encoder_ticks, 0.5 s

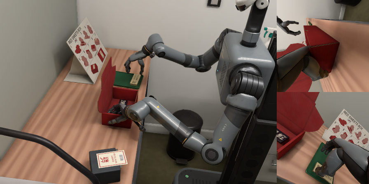R joints 13 34 -15 121 20 -87 34, 557 -244 118, 0 0 -100, 100 -3 0, 57, tips 17 10 123, 27 83 124, 6 83 124, -16 84 121. L joints 9 20 -21 109 36 -53 -83, 612 112 38, 77 5 -63, 0 100 9, 24, tips 17 -26 124, 25 -67 124, 6 -67 125, -14 -67 121. Torso joints 660. Base. Camera 389 1146 931, 8 -82 -56, -99 -14 6
2194,2440,1873,3425,2277,1053,2431,57,17,10,123,27,83,124,6,83,124,-16,84,121,2151,2278,1805,3284,2458,1442,1108,24,17,-26,124,25,-67,124,6,-67,125,-14,-67,121,660,0,0,2048

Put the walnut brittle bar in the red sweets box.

2097,2469,1957,3362,2312,1183,2350,57,17,10,123,27,84,124,6,84,124,-16,84,121,2151,2278,1806,3284,2458,1442,1108,24,17,-26,123,25,-67,124,6,-66,124,-14,-67,121,660,0,0,2048
